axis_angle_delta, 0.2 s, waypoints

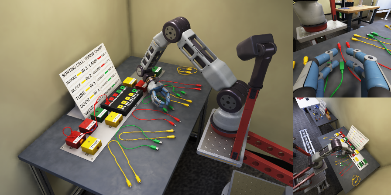R 661 -17 59, -75 51 -42, 57 83 0, 19, tips 18 -17 147, 18 17 147, -18 17 146, -18 -17 147. Base. Camera 270 1028 930, 35 -72 -60, -91 -42 -2

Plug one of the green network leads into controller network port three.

position: 0.1 -0.1 -0.4; rotation: -0.70 -0.70 0.15 0.1; gripper: 1.9; thumb: 0.0 0.0 0.0; index: 0.0 0.0 0.0; middle: 0.0 0.0 0.0; ring: 0.0 0.0 0.0
base: 0.0 0.0 0.0
